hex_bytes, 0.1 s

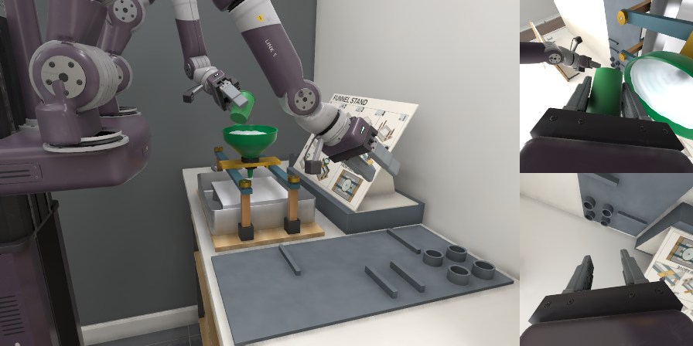R 239 193 635, 75 65 12, -49 43 76, 50. L -42 99 868, 61 48 -63, 13 72 68, 53. Base. Camera 406, 0 30 96, 100 1 0

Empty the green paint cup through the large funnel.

8008008008008008007697F780E80D8467F970A7C9800800800
